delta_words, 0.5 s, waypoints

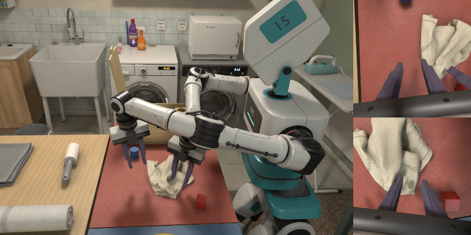R 35 715 781, -13 99 5, 90 14 -41, 42. L -126 662 805, 14 99 5, 93 -14 33, 42. Base. Camera 773, 2 50 87, 100 -3 0

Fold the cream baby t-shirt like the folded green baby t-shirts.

R left 4 down 45 away 1 tipaway 1 ccw 1 tipright 1 L right 0 tipaway 0
